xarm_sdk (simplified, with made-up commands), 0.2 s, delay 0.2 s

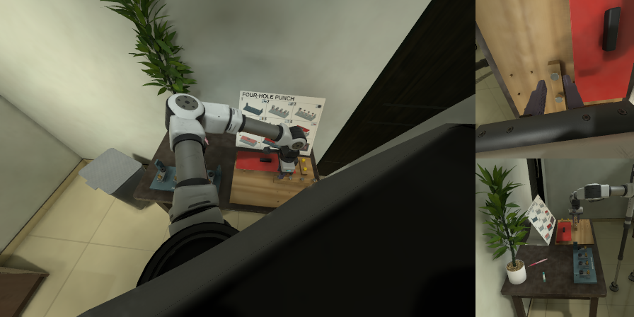R 480 -387 87, 0 1 -100, 86 -50 -1, 29. Camera 235 -35 704, 53 -28 -80, -47 -88 0
arm.set_servo_cartesian([480.3, -386.9, 86.7, -179.5, -0.3, 59.8])
arm.set_gripper_position(228)

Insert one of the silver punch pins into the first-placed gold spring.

arm.set_servo_cartesian([481.7, -386.2, 72.3, -180.0, 0.2, 59.8])
